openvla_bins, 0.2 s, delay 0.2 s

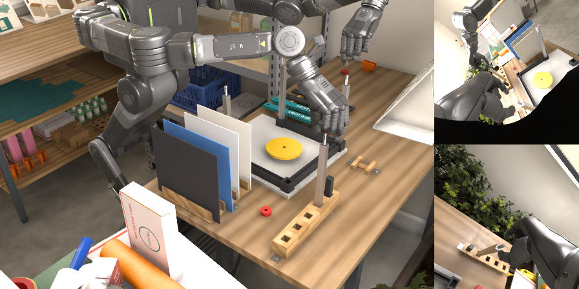R 251 -30 1041, 4 83 55, 76 33 -56, 19, tips 15 23 124, 15 70 125, 6 44 75, -10 40 66, -22 39 59. L 363 -234 1243, 4 83 56, 67 -43 60, 18, tips 15 -24 124, 15 -70 126, 6 -44 75, -10 -41 66, -21 -40 59. Base. Camera 1629, -5 -83 -56

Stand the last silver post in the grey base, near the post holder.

129 138 135 128 127 128 36 128 132 128 128 125 128 128 128 128 128 128 128 128 128 128 128 128 128 128 128 128 48 128 128 128 128 128 128 128 128 128 128 128 128 128 128 128 128 128 128
